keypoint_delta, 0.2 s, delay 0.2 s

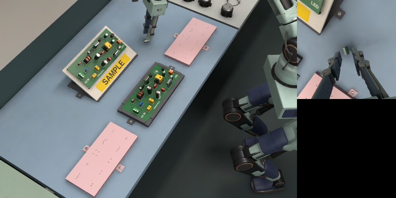R -1 1106 1142, -17 98 -6, -35 0 94, 28. Base. Camera 1158, 0 81 59, 100 0 0

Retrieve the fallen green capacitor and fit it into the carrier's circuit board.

R545522520415461463414462463 B500500500
